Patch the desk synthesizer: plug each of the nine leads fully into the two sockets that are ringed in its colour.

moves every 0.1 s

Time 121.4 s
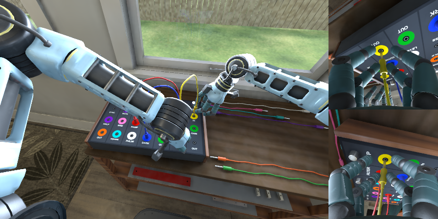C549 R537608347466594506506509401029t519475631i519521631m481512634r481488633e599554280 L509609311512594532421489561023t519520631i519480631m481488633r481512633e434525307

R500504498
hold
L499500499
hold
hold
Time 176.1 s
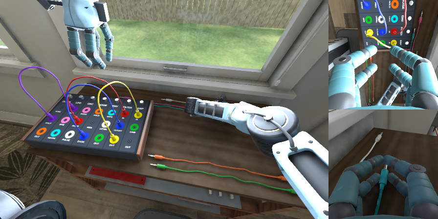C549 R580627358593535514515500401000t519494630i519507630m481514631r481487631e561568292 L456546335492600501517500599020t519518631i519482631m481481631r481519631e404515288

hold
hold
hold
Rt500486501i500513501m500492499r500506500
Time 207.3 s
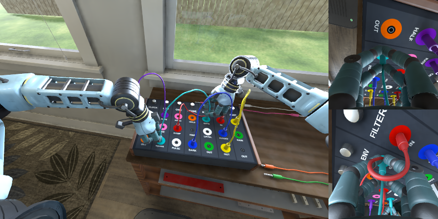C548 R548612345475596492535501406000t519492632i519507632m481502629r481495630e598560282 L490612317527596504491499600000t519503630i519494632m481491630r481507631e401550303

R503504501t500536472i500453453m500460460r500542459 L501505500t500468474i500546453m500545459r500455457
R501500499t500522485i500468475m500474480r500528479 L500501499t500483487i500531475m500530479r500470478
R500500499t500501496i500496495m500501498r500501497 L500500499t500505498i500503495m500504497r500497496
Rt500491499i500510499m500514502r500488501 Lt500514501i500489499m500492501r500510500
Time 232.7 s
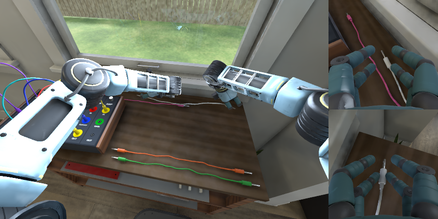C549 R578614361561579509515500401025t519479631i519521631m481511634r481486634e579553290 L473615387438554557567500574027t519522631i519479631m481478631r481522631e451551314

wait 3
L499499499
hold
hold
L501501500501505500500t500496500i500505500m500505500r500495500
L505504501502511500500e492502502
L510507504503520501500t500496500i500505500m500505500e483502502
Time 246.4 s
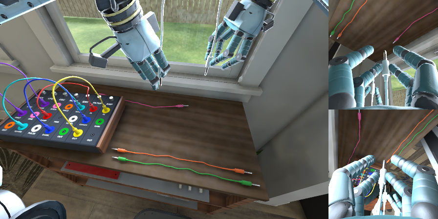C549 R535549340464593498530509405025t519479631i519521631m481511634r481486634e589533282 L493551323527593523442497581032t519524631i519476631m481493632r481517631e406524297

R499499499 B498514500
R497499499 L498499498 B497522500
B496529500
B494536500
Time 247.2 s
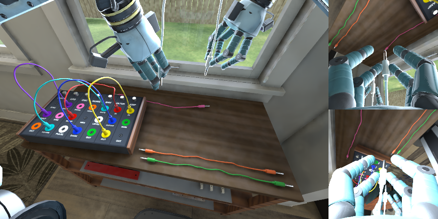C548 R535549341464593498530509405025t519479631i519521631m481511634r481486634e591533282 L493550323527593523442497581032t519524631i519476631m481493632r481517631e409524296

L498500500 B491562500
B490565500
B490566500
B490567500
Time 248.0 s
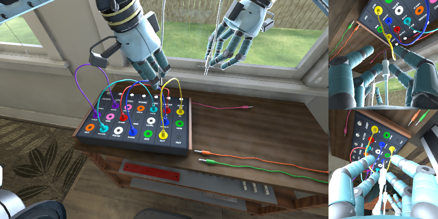C549 R535549341464593498530509405025t519479631i519521631m481511634r481486634e593533282 L493550323528593523442497581032t519524631i519476631m481493632r481517631e410524296

B491561500
B491557500
B492553500
B493548500
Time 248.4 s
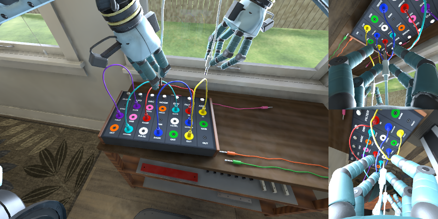C548 R535549341464593498530509405025t519479631i519521631m481511634r481486634e592533282 L493550323528593523442497581032t519524631i519476631m481493632r481517631e409524297

B494542500
B495535500
B496528500
B497521500
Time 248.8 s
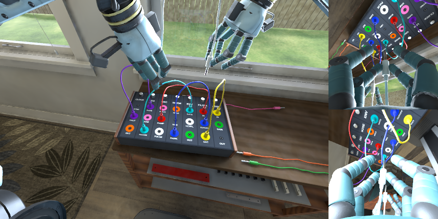C549 R536549341464593498530509405025t519479631i519521631m481511634r481486634e591533282 L493550323528593523442497581032t519524631i519476631m481493632r481517631e408524297

B498514500
hold
hold
hold
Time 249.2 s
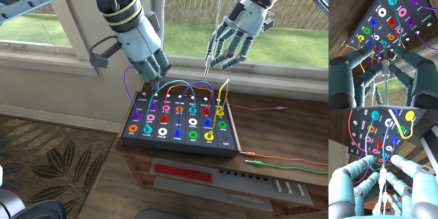C549 R536549341464593498530509405025t519479631i519521631m481511634r481486634e589533282 L493550323528593523442497581032t519524631i519476631m481493632r481517631e407524297

hold
hold
hold
hold
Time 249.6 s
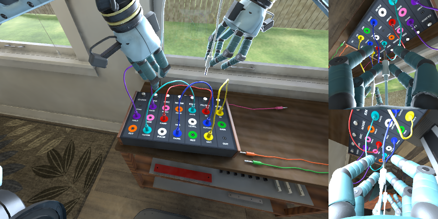C549 R535549341464593498530509405025t519479631i519521631m481511634r481486634e589533282 L493550323528593523442497581032t519524631i519476631m481493632r481517631e406524297

hold
hold
hold
hold
R500510498 L500510498
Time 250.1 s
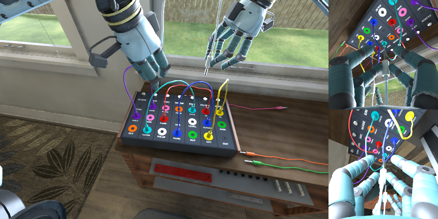C549 R535549341464593498530509405025t519479631i519521631m481511634r481486634e589533282 L493550323528593523442497581032t519524631i519476631m481493632r481517631e406524297

R500523498 L500523498
R500541499 L500541499
R500554499 L500554499
R500564499501500500500 L500564498
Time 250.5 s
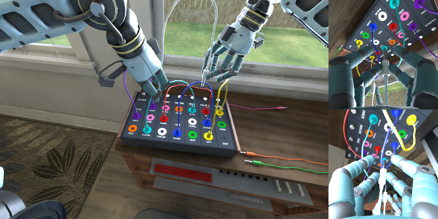C549 R535563341464593498530509405025t519479631i519521631m481511634r481486634e593538282 L493564323527593523442497581032t519524631i519476631m481493632r481517631e404528298

R499568498 L500568497
R500569498 L499569497e493524505
R499569497 L499569497e495524505
R499569497 L499569497e497524506
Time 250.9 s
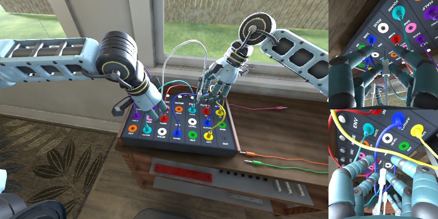C549 R535585341464593498530510405025t519479631i519520631m481511634r481486634e598549280 L493587323528593523442497581032t519524631i519476631m481493632r481517631e402536299

R500567498501500500500 L500566497e499525507
R500557498 L500556497500500499500e501522506
R500543498 L500543497e500515504
R500526498 L499526498e500510502
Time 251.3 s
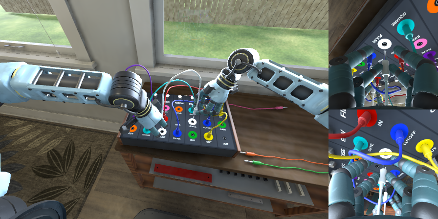C549 R535603340464593499530510405025t519479631i519520631m481511634r481486634e600557279 L493604322528593523442498581032t519524631i519476631m481493632r481517631e402543301

hold
hold
hold
hold
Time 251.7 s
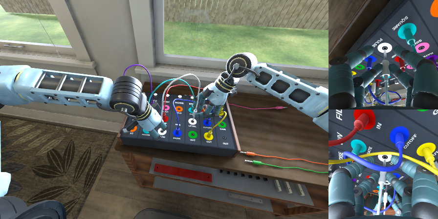C549 R535605340464593499530511405025t519479631i519520631m481511634r481486634e600558279 L493606322528593523442498581032t519524631i519476631m481493632r481517631e402544301

hold
hold
L501499499
R499499500
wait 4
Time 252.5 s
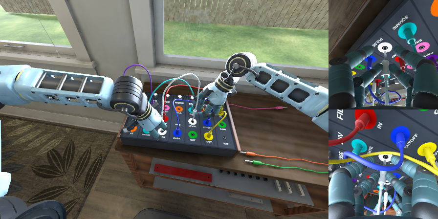C549 R535605340464593499530511405025t519479631i519520631m481511634r481486634e600558279 L493606322528593523442498581032t519524631i519476631m481493632r481517631e402544301

R500504498501500499500 L500504500
R499508498 L501508501
R499511498501500499500 L501511501499500500500
R499510499501500499500 L500510500
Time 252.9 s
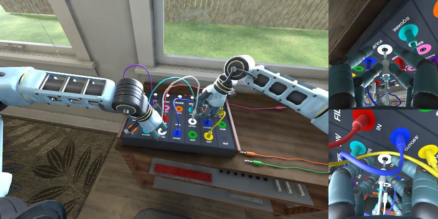C548 R534608340465594500530511405025t519479631i519520631m481511634r481486634e600559279 L493609322528593522442498581032t519524631i519476631m481493632r481517631e402545302

R500507499 L500507499
hold
hold
hold
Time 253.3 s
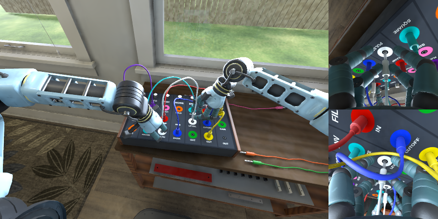C548 R534609340465594500531511405025t519479631i519520631m481511634r481486634e600559279 L493610322528593522442498581032t519524631i519476631m481493631r481517631e402545302

hold
R500500499 L500500500
hold
R500503499 L500503500
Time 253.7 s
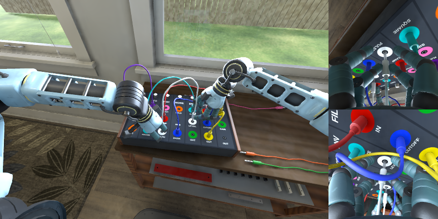C548 R534609340466594500530511405025t519479631i519520631m481511634r481486634e600560279 L493610323528593522442498581032t519524631i519476631m481493631r481517631e402546302

R500507499 L500507499
R500510499 L500511499
R500512499 L500512499
R500511500 L500511500m500501499r500496501
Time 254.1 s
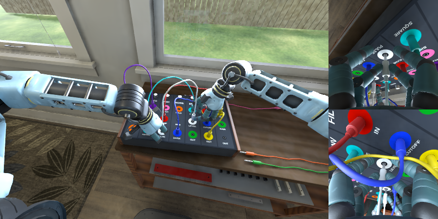C548 R534611341465594500530512405024t519479631i519520631m481511633r481486634e600561280 L493612323528593523442498581032t519524631i519476631m481493631r481517631e403547303

Lm500502497r500493501
Lt500500499m500502496r500489500
Lm500504496r500486499
Lt500503500m500506496r500483496
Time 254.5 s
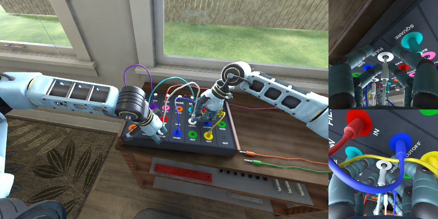C548 R534612341465594500530511405024t519479631i519520631m481510633r481486634e599561280 L493613323528593523441497581029t518521630i519476631m481491629r481516634e403547304

L500503501499501500500t500506501m500509497r500482493
hold
hold
hold
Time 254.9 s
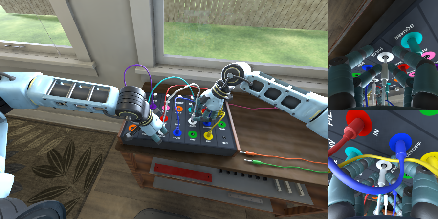C548 R534612341465594500530511405024t519479631i519520631m481510633r481486634e599561280 L493613323527593524441497581030t518522631i519476631m481491630r481515633e403547304

Lt500502501m500503500r500498497
Lt500504501m500506500r500499497
Rt500503500i500497500m500492496r500508496 Lt500501501i500501500m500505501
Rt500504500m500509497r500496496 Lt500495500i500505500m500497501r500496499
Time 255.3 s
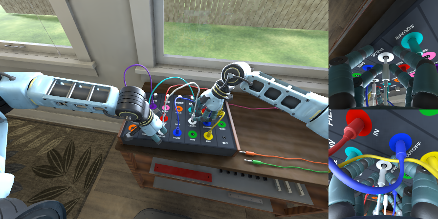C548 R534612341466594500530511405023t519480631i519519631m481511633r481485634e599561280 L493614323527593523441497581030t518523631i519477631m481492632r481518632e403547304

Rm500510497r500496495 Lr500498499
Rt500503500i500497500m500510497r500496496 Li500505500
Rm500505499r500498499 Lt500498500m500491499r500501499
R500497500499499498500m500500501 L501496501498501501500m500491499
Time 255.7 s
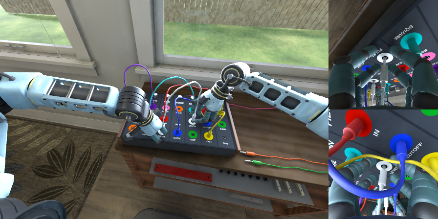C548 R534613341466594500530511405019t519483631i519518631m481520630r481482630e600561280 L493614323527593523442497581020t518518631i519482631m481486631r481517631e403547303

R499491501496498495500t500503500i500496500m500500501r500499501 L501487503496501503500m500494499r500501500
R498485501494497493500t500506498i500490497m500493499r500506499 L501479504494501504500m500498500
R497481501493497492500t500510496i500484494m500487495r500513496 L501473504494501505500m500501500
R498483501495497493500t500507497i500488495m500490496r500510497 L500476502495501505500
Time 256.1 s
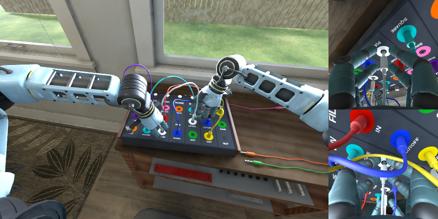C549 R534609341473596493533503406003t519491629i519509629m481514629r481487629e595559282 L493608323523596517442500581018t518517631i519482631m481482631r481518631e405545303

Rt500503499i500495498m500496499r500504499 L500485501
Rt500499502i500502502m500500501r500500501
Rt500498502i500503502m500502502r500497502
Ri500503502m500502502
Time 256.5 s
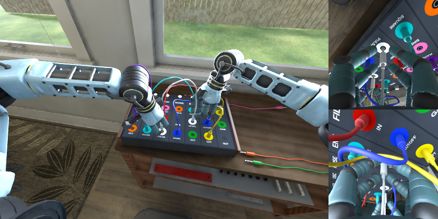C549 R533607341476597492534500406002t519491630i519509629m481513629r481488629e593557284 L493605324521597515442500582018t518517631i519482631m481482631r481518631e406543304

hold
Ri500502501m500501501
Rr500499501
Rm500501500
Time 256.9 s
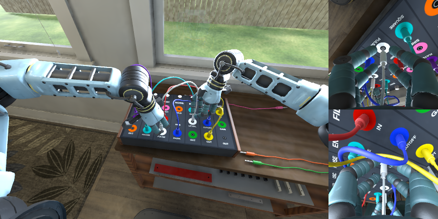C549 R533607341476597492535500406004t519490630i519511630m481514630r481487630e593557284 L493605324521597515443500582018t518517631i519482631m481482631r481518631e406543304

hold
Rr500499500
Rt500502500i500497499m500497499r500503499 L500499498t500495500i500505500m500504500r500495500
R500499498t500507497i500488495m500488495r500512495 L497499497
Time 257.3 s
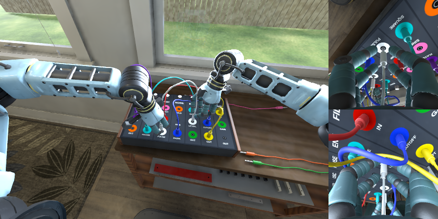C549 R533607341476597492535500406002t519491630i519510630m481513630r481487630e593557284 L493605324521597515443500582015t518515631i519484631m481484631r481516631e406543304

R501500497t500513494i500481490m500480491r500520490 L496499496t500495500i500505500m500505500r500495500
Rt500512494i500482491m500481491r500519491 Lt500495500i500505500m500505500r500495500
Rt500512495i500483491m500482491r500518491 Lt500495500i500505500m500505500r500495500
R500499499t500512494i500482490m500481490r500519490 Lt500495500i500505500m500505500r500495500
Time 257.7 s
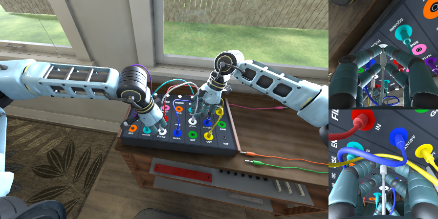C549 R534607340476597492535501406000t519495629i519505628m481509629r481492629e593557284 L492605323521597515443500582003t518509631i519490631m481489631r481511631e405543303

R500500499t500513493i500481489m500480489r500520489 Lt500495500i500505500m500505500r500495500
R500504499t500514493i500479488m500479488r500521488 Lt500495500i500505500m500499500r500500499
R500508499t500514492i500479487m500478487r500522487 L500501499t500494498i500510496m500510496r500489496
R501512499t500515492i500478486m500477487r500523486 L501505500t500482490i500528483m500529483r500470483
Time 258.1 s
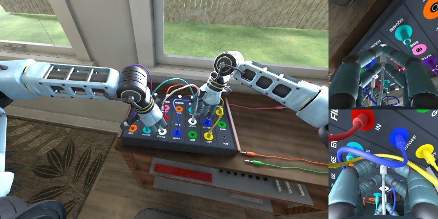C548 R533608341475597492535501406000t519495629i519505628m481509628r481492629e593557284 L492605323521597515443500582000t518505631i519493631m481490631r481509631e405543303

R501515499t500515491i500477485m500476486r500524485 L503510500t500471478i500542463m500544464r500457464e504501503
R501516499t500516491i500476485m500475485r500525485 L502515501t500466471i500546451m500548452r500453452e504501503
R501516500t500517490i500475483m500474484r500526483 L501519500t500467472e503505503
R501513500499500499500i500474483m500473484r500527483 L500522499t500468474r500454454
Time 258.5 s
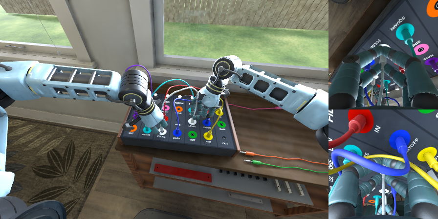C548 R533612341475596492534501406000t519495629i519505628m481509628r481492628e593559285 L493608324523596517443499582000t518502629i519494631m481492630r481506630e405543305

Rt500518490i500473482m500472483r500528482 L499524499i500546452m500546453
Rt500519489i500472481m500471482r500529481
Rt500519488i500471480m500471481r500530480 L498519498t501469474m500546454
Rt500520488i500470479m500470480r500531479
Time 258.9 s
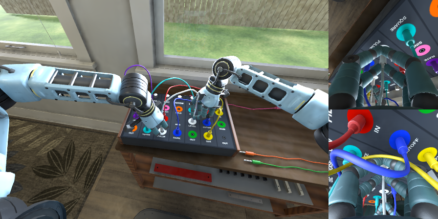C548 R533612342475596491534501406000t519495629i519505628m481508628r481492628e593559286 L493609325524595518442499582000t518502629i519494631m481493630r481506630e405545305

R500501501500500500500t500521487i500470478m500469479r500532478 L500501501500500500500t500471477i500544456m500545458r500456459
Rt500521486i500469476m500468478r500532477 Lt500481488i500532476m500533478r500468478
Rt500522486i500468476m500467477r500533476 L500501501t500498499i500510495m500511496r500490497
Rt500522485i500467474m500467476r500534475 Lt500505502i500498500m500499501r500502502
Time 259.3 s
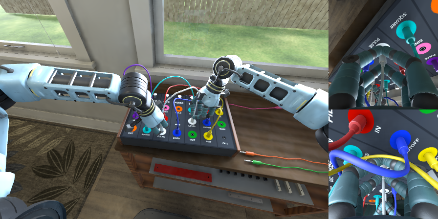C548 R533611341474596491534501406000t519495629i519505628m481508628r481492628e592559284 L493608325524595518442499582000t519505630i519494631m481495630r481504630e405545304

Rt500523485m500466475r500535474 Lt500505501m500496502r500505502
Rt500524484i500466472m500465474r500535473 L498501498499500501500t500504501m500496502r500505502
Rt500524483i500465471m500464472r500536471
Ri500465470r500537471 Lt500504501i500498500m500495501r500506501
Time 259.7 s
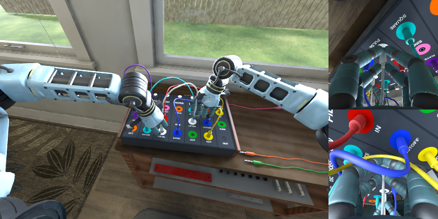C548 R533611341474596491534501406000t519496628i519505628m481508628r481492628e593559284 L493608325524595518442499582001t518509631i519492631m481492631r481509631e405544304

Rt500520487i500470477m500469478r500532477 Lt500512500i500490500m500487500r500513500
Rt500506496i500487492m500485493r500515492 Lt500513500i500491500m500486500r500514500
Rt500491502i500507502m500504502r500496502 Lt500512499m500488499r500508499
Rt500487503i500513503m500509503r500490503 Lm500498499r500501499
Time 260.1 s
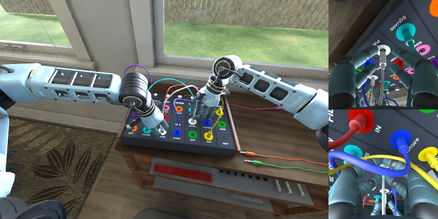C548 R533611341474596491534501406000t519491629i519506628m481510629r481490629e593559284 L493609324524596517442499582022t518522631i519483631m481478631r481521631e405545304

Ri500515503m500510503r500489503 Lm500503499
Rt500491502i500514503m500510503r500491502 Lt500501500m500504500r500497500
Rt500494501i500511502m500505502r500497501 Lt500499500
Rm500501500
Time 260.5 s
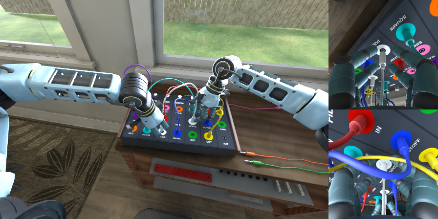C548 R533612341475596491534501406025t519481632i519521632m481520632r481481632e593559284 L493609324524596517442499582023t519522630i519483631m481482631r481518631e405544304

Rm500498499 Lt500498500
Ri500498500 Lt500498501
Rt500500499i500495499r500501499 Lt500498501
Rt500501499 Lt500498501
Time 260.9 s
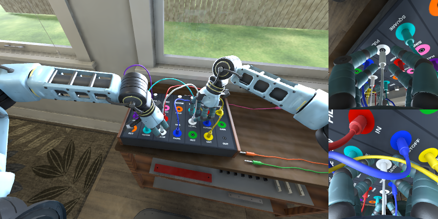C549 R533612341475596491534501406025t519480631i519521632m481518631r481482631e593559284 L493609324523596517442499582021t518520631i519483631m481482631r481517631e405544304

Lt500498500
Rt500505499i500493498m500494498r500507498 Lt500498500
Rt500510497i500486495m500486495r500515495 Lt500498500
Rt500515494i500478490m500478490r500522490
Rt500511496i500484493m500484493r500516493
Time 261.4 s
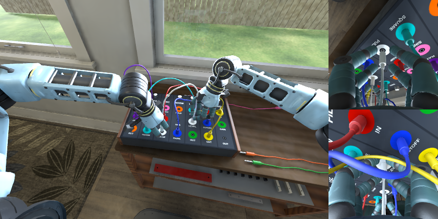C548 R533612341475596491534501406003t519489628i519508628m481510629r481491629e593559284 L493609324523596517442499582018t518517632i519483631m481482631r481517631e405544304

Rt500502500i500496499m500493498r500507498
Rt500498502i500503502m500496499r500504499 Lt500499499
Rt500497502i500505503m500497500r500503500
R500496499m500498500r500502500 L498496498499500501500
R500491499500500499500t500498501i500504502m500499500r500501500 L496490496497500503500
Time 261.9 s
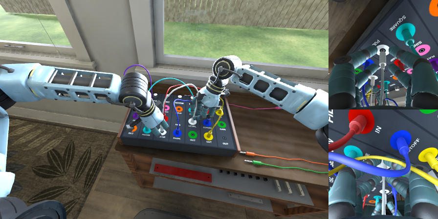C548 R533611341475596491534501406003t519489629i519508628m481511629r481490630e593559284 L493609324523596517442499582017t518516631i519483631m481482631r481517631e405544304

R500487499t500498501m500499500r500501500 L496488495496500504500t500501500
R500484499500500498500t500498501i500503501 L497491496
R500487499i500503501m500500501r500500501
Rr500499501
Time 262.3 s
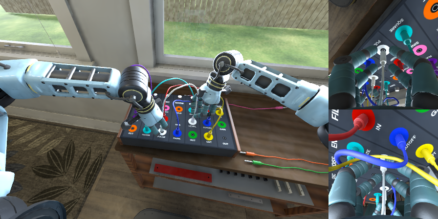C549 R533607341476597491534500406007t519488630i519511630m481511630r481491630e593557284 L492606323520597514442500582018t519517631i519483631m481482631r481517631e406543304

R500496499t500499501
Ri500501501
hold
hold
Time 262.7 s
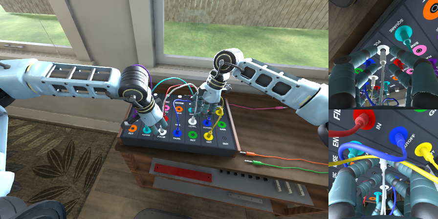C549 R533606341477597491534500406010t519487631i519513630m481511631r481490631e592556284 L492606323520597514442500582018t518517631i519483631m481482631r481517631e406543304

R501498500t500504498i500495498m500495498r500505498 L501502500501500499500t500496500i500505500m500505500r500495500
R501497501500500501500t500513494i500480491m500481491r500519491 L502504500502500498500
R501497501t500514494i500480490m500480490r500520490 L501504500i500505500m500505500r500495500
Ri500483491m500480489r500520489 Lt500496500i500505500m500505500r500495500
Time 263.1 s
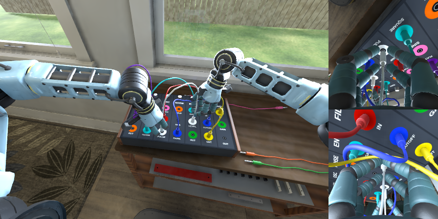C549 R533606341476597491534500406000t519493628i519505627m481510630r481492630e592556284 L492607323521597515442500582010t518514631i519487631m481486631r481513631e405543304

Rt500509496i500485492m500478488r500521488 Lt500496500i500505500m500505500r500495500
Rt500510495i500484491m500477487r500522487 L501501499t500496500i500505500m500505500r500495500
Rt500511495i500483491m500476487r500523487 L501504499t500496500i500505500m500505500r500495500
R501498499i500482490m500475486r500524486 L501509499t500496500i500505500m500499500r500500499
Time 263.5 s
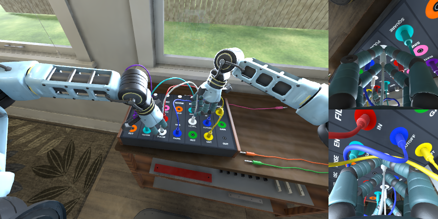C549 R534606341476597491534500406000t519494628i519504627m481510630r481492630e592556284 L492607323522596515442500582001t518509631i519492631m481490631r481510632e405544304

R501502498t500512494i500481489m500473485r500525485 L500513499t500496501i500505500m500499500r500500499
R501507497t500513493i500480487m500472483r500527483 L500515499t500496500i500505500r500500499
R501512497t500514492i500479486m500471482r500528482 L500517499t500495500i500506499
R501516498t500515492i500478486m500470481r500529481 L500519500t500493499i500506499r500501501
